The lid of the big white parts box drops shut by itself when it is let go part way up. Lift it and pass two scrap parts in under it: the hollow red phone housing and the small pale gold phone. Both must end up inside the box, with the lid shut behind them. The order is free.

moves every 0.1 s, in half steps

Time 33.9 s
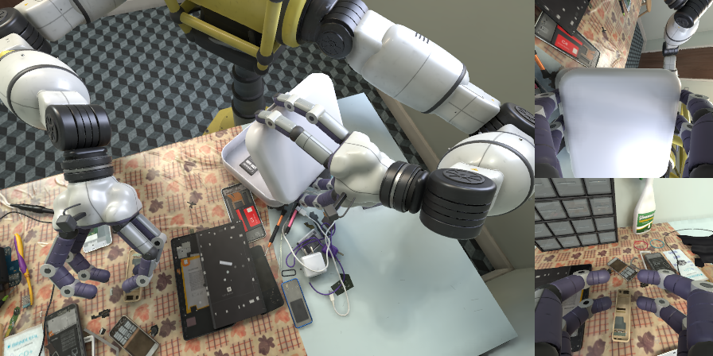C565 R421662260512558419401500485049t529462712i529538712m471538712r471462712e330634412 L513640332431550553464413535202t529622730i529371726m471370726r471623729e656646354

R503550505500506500500
R503548505499506498500
R500544504
R499538503500502500500
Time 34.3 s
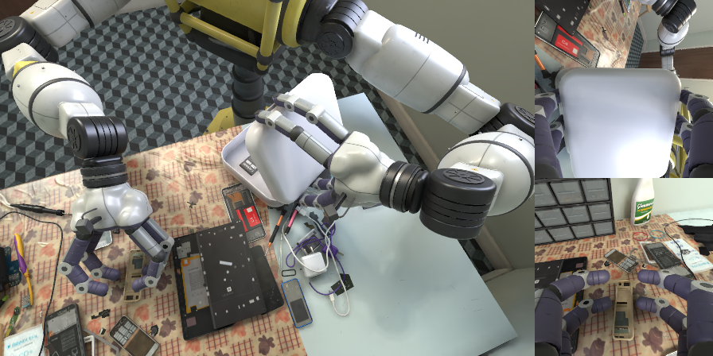C565 R421672261510557419401501488049t529462712i529538712m471538712r471462712e331641412 L513640332431550553464413535202t529622730i529371726m471370726r471623729e656646354

R500532500
R500528500 Li500534512r500461511
R500518500
Rt500511498i500489498m500489499r500511499
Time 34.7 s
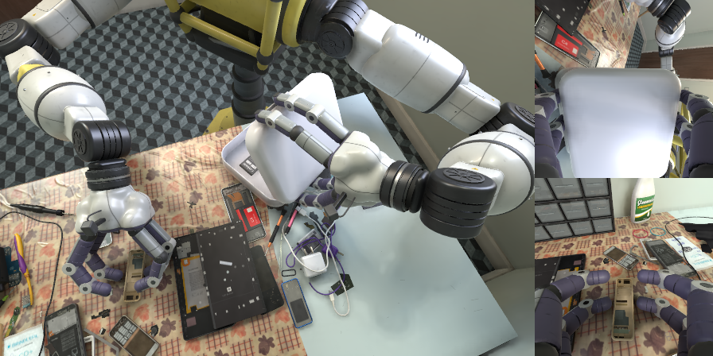C565 R421674261510557418401500488049t529463712i529537712m471538712r471463712e331643413 L513640332431550553464413535202t529622730i529371726m471370726r471623729e656646354

Rt500503497i500497499m500496499r500503499
Rt500503497i500494496m500493496r500507496
R497518499t500505497i500491495m500489495r500511495
Rt500507498m500489496
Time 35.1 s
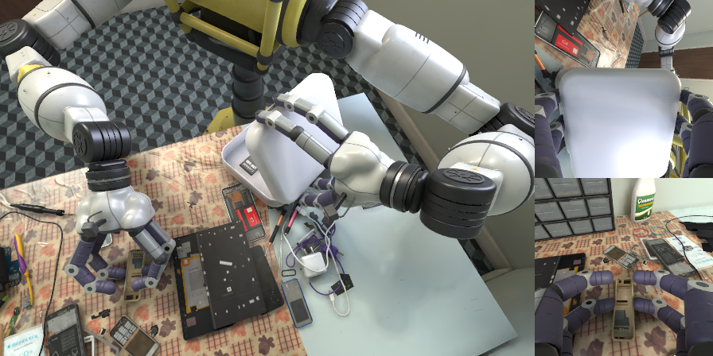C565 R421675261510557419401500488030t529471708i529527707m471530708r471470708e331643412 L513640332431550553464413535202t529622730i529371726m471370726r471623729e656646354

hold
Rr500508498
hold
hold
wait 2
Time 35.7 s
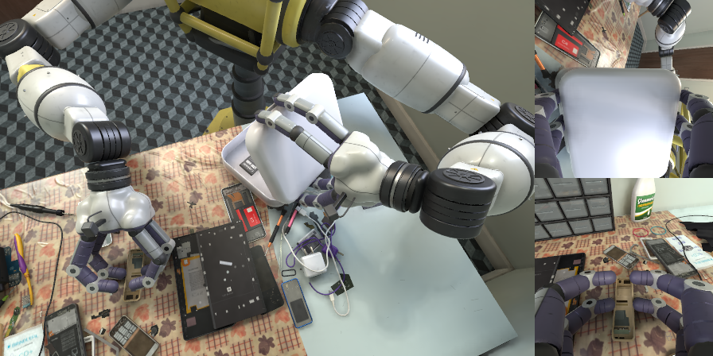C565 R421675261510558419401500488023t529474708i529523706m471530708r471470708e331643412 L513640332431550553464413535202t529622730i529371726m471370726r471623729e656646354

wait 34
Li500535512m500532511r500462510
hold
hold
hold
hold
hold
hold
hold
hold
hold
hold
hold
hold
R499506503
R503496508
R507482510
R507470510e499476498
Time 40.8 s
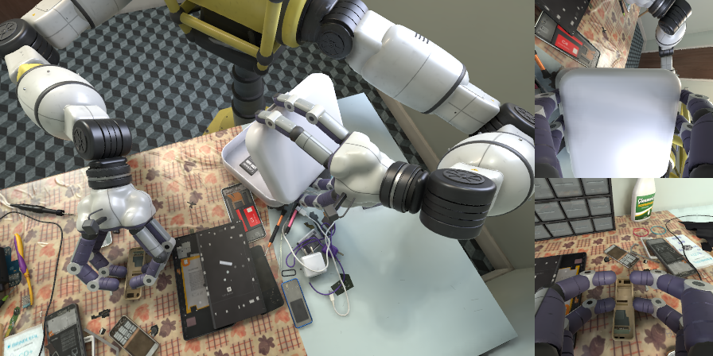C565 R422673262510558419401500488023t529474708i529523706m471530709r471470709e330642413 L513640332431550553464413535202t529622730i529371726m471370726r471623729e656646354

R505456508
R504440507
R503436505
R502440503
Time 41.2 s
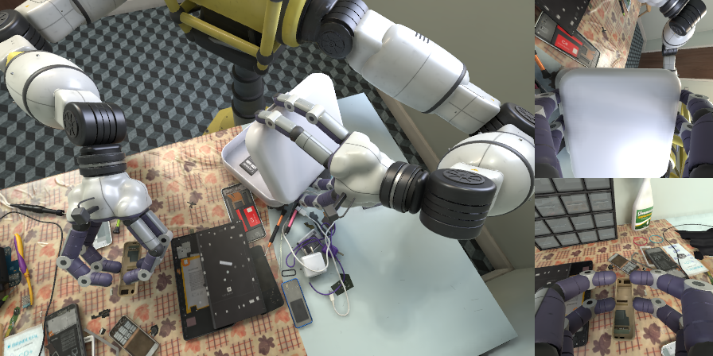C565 R423662264510557418401500488023t529474708i529523706m471530709r471470709e330635412 L513640332431550553464413535202t529622730i529371726m471370726r471623729e656646354

R501460502
hold
hold
hold
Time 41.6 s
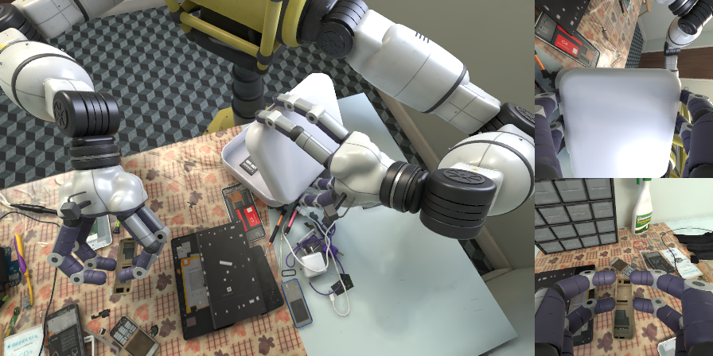C565 R423657264510558419401500488023t529474708i529523706m471530709r471470709e331631412 L513640332431550553464413535202t529622730i529371726m471370726r471623729e656646354

hold
R515496519498496501500
R529494538500490500500
R546492556500484500500
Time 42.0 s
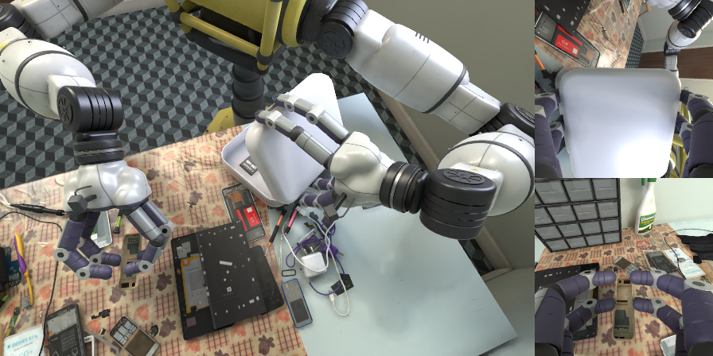C565 R426656268512557419401500485023t529474708i529523706m471530709r471470709e329632413 L513640332431550553464413535202t529622730i529371726m471370726r471623729e656646354

R556492568500480500500
R564490577500478500500
R564488580503476501500
R564490580503476501500
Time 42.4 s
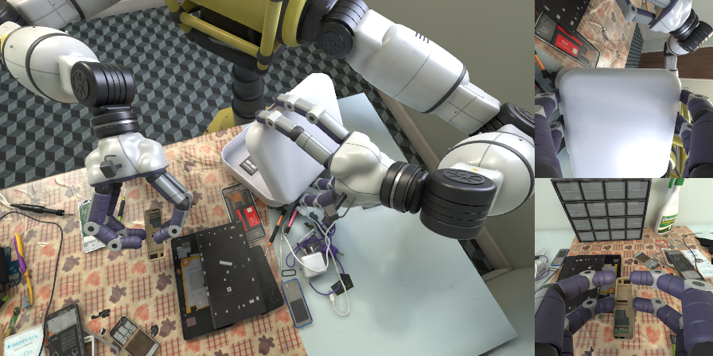C565 R440653284524556421405499470023t529474708i529523706m471530709r471470709e325632416 L513640332431549553464413535202t529622730i529371726m471370726r471623729e656646354

R567490581503474498500
R567490578503474498500
R567490578503476501500
R567490578503476501500
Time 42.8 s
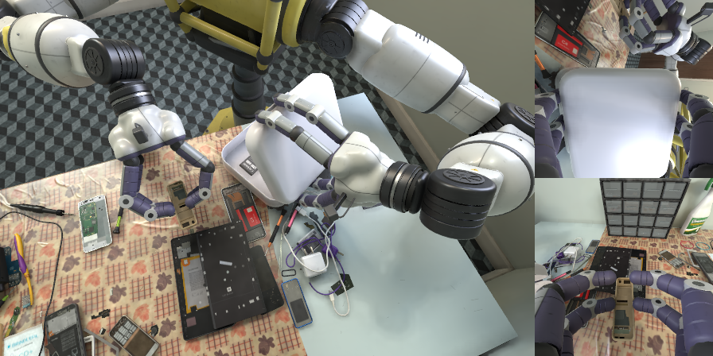C565 R455651302537557427411499454023t529474708i529523706m471530709r471470709e322631418 L513640332431550553464413535202t529622730i529371726m471370726r471623729e656646354

R569490577503476498500
R571494573503478498500
R577496571502478499500
R581498566502480499500
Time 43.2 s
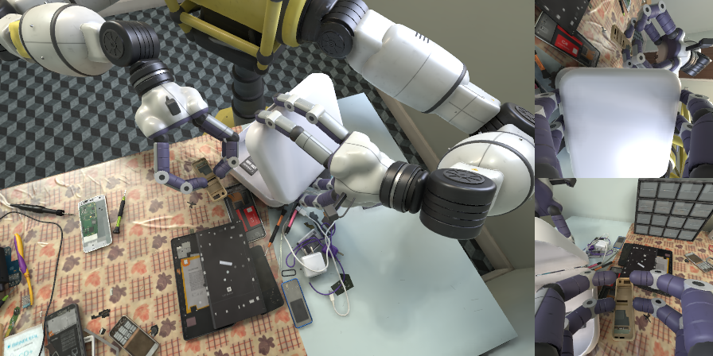C565 R471650318548557433419499441023t529474708i529523706m471530709r471470709e324631417 L513640332431550553464413535202t529622730i529371726m471370726r471623729e656645354

R586500563502482499500
R587502558502482499500
R587504558502482499500
R585504557500484500500e545492473
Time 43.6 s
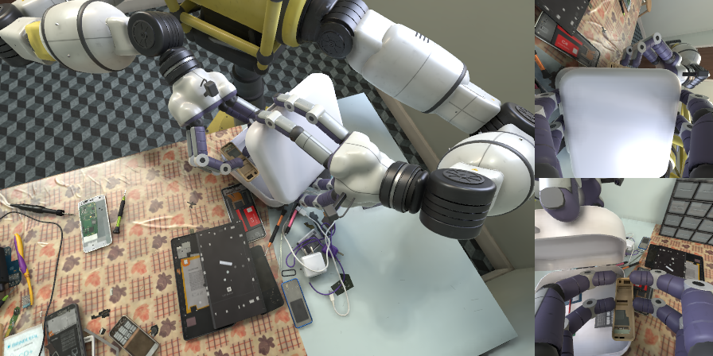C565 R489650331556557440427500432023t529474708i529523706m471530709r471470709e332631411 L513640332431550553464413535202t529622730i529371726m471370726r471623729e656645354

R586506556500486500500e546492472
R573518543502488499500
R561538532502490499500
R547550517
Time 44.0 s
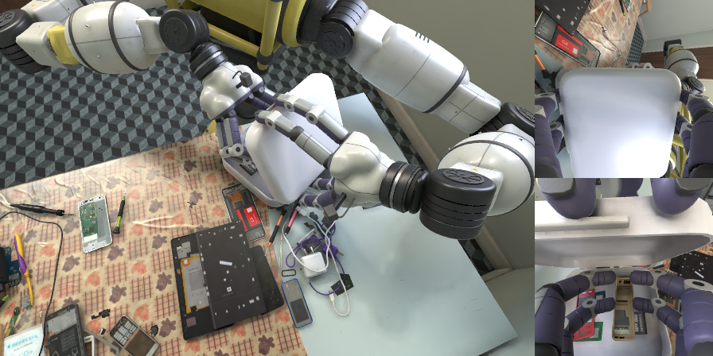C565 R506655341560558445433500426023t529474708i529523706m471530709r471470709e341632406 L513640332431550553464413535202t529622730i529371726m471370726r471623729e656645354

R536556508
R525558503
R517550501
R508544502 Li500536512r500463510
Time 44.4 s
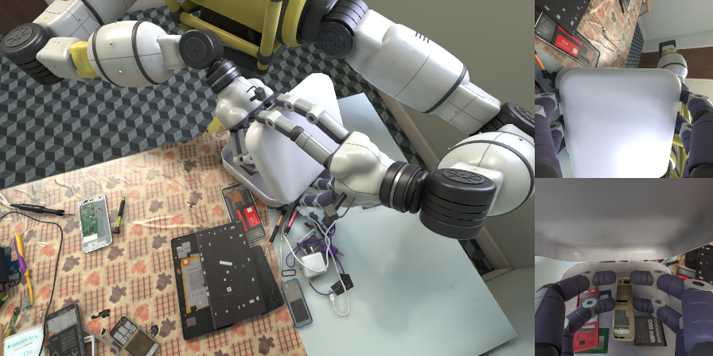C565 R513666342561557445434500425023t529474708i529523706m471530709r471470709e346640404 L513640332431550553464413535202t529622730i529371726m471370726r471623729e656645354

R502536499
R500522500
hold
hold
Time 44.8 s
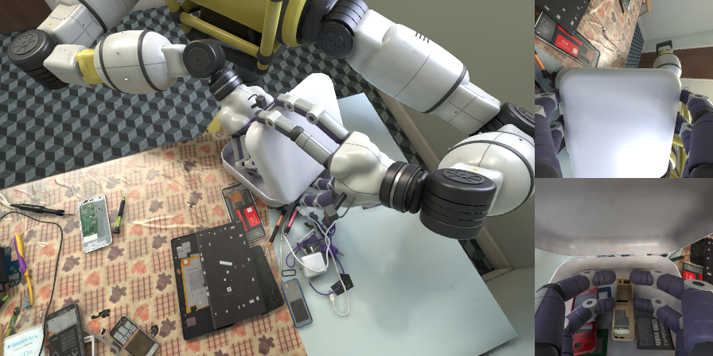C565 R513671342561557445434500425023t529474708i529523706m471530709r471470709e346644404 L513640332431550553464413535202t529622730i529371726m471370726r471623729e656646354

hold
hold
Rt500497503i500504504m500497501r500504501
Rt500491507i500512509m500505506r500496506
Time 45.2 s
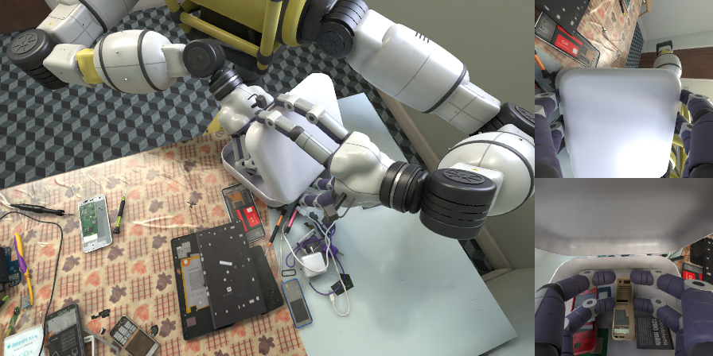C565 R513671342561557446434500425027t529472710i529525709m471530710r471471710e346643404 L513640332431550553464413535202t529622730i529371726m471370726r471623729e656646354

Rt500486510i500516511m500510509r500490509
Rt500489507i500513508m500511508r500487508
Rr500492504
Rt500496502m500505502
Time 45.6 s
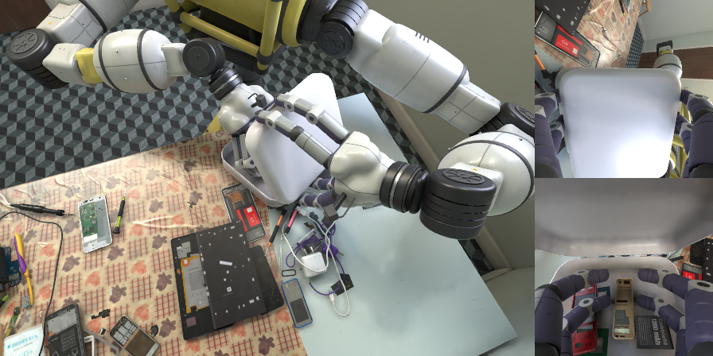C565 R513671342561557446434500425054t529460718i529540719m471538718r471460718e346643404 L513640332431550553464413535202t529622730i529371726m471370726r471623729e656645354

R499502498t500497502
Rt500500499r500498501
R499500498m500504502
R500498500t500501499
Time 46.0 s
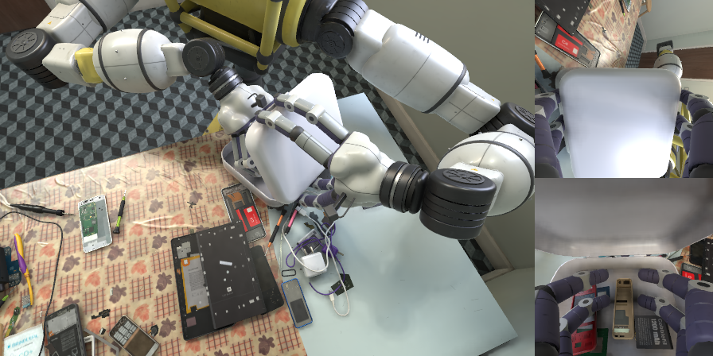C565 R513670342561557446434500425055t529459718i529540719m471541719r471458719e346643404 L513640332431550553464413535202t529622730i529371726m471370726r471623729e656645354

R500494500m500503501
R500492500r500501499
R500486500m500499499
R498480501m500498499
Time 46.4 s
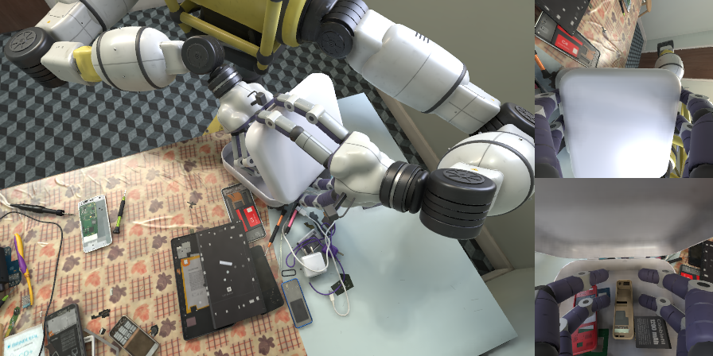C565 R513668342561557446434500425055t529459718i529540719m471543719r471459718e346642404 L513640332431550553464413535202t529622730i529371726m471370726r471623729e656646354

R493470504
R485458510
R475442514
R467432515
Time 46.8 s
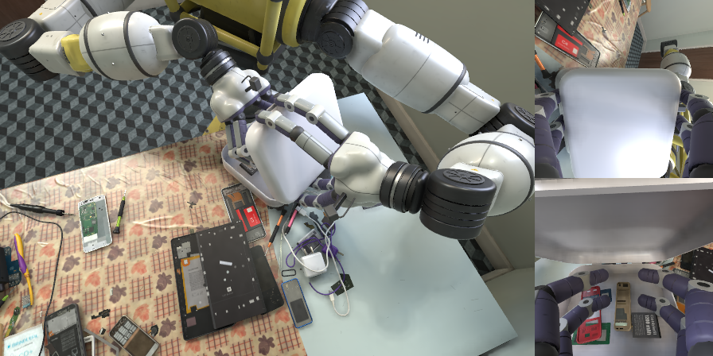C565 R509658345561557445434500425055t529459718i529540719m471541719r471459718e343636405 L513640332431550553464413535202t529622730i529371726m471370726r471623729e656646354

R449438509
R432448501500502500500
R415462493500506500500
R406476487501506502500
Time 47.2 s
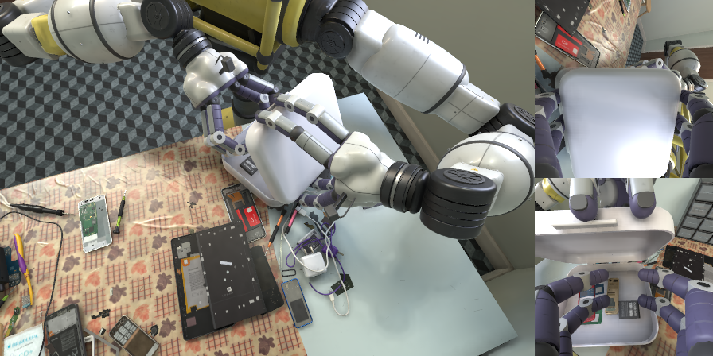C565 R493647345560557443431500427055t529459718i529540719m471541719r471459718e332630411 L513640332431549553464413534202t529622730i529371726m471370726r471623729e656646354

R401480483501506502500
R398482483502506499500
R398482483502506499500e430492557
R401484483501506502500
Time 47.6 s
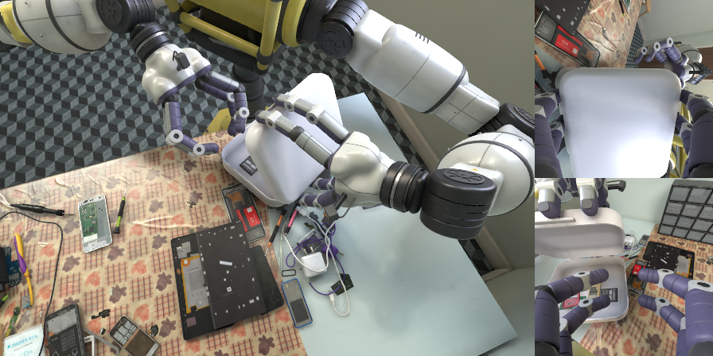C565 R472643341558557441429500430055t529459718i529540719m471541719r471459718e317629422 L513640332431549553464413534202t529622730i529371726m471370726r471623729e656646354

R401482483501508502500
R398484483501508502500
R404484484501506502500
R410484487501506502500
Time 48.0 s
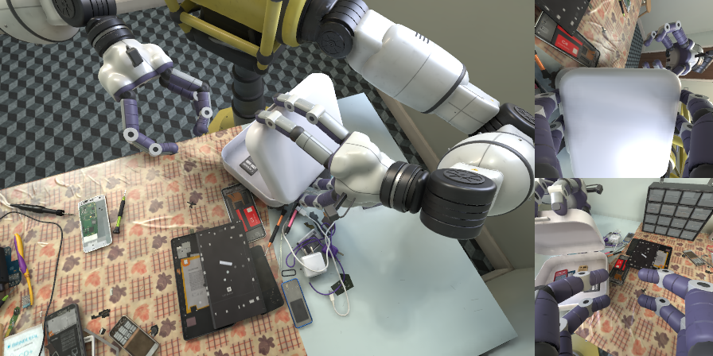C565 R451639338555557439426500433055t529459718i529540719m471541719r471459718e304629435 L513640332431549553464413534202t529622730i529371726m471370726r471623729e656646354

R430488488501506502500
R449492490
R475498495
hold
